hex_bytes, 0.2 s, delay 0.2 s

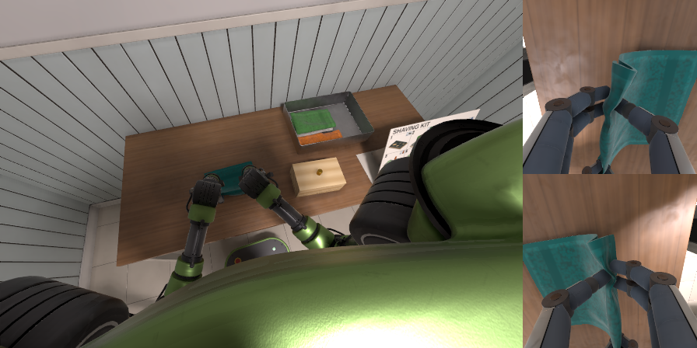R -40 763 294, -1 100 0, 23 0 -97, 0, tips 0 -7 142, 12 8 145, -12 8 145. L -181 763 260, 0 100 0, -23 0 97, 0, tips 0 8 143, 12 -7 145, -12 -7 145. Base. Camera 860, 0 90 43, 100 0 0

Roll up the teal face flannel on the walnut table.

8057C969C8067EE7CFFFF8008008008008008008008008007FF81969A7FF7FE7CBFFF800800800800800800800800800800800800
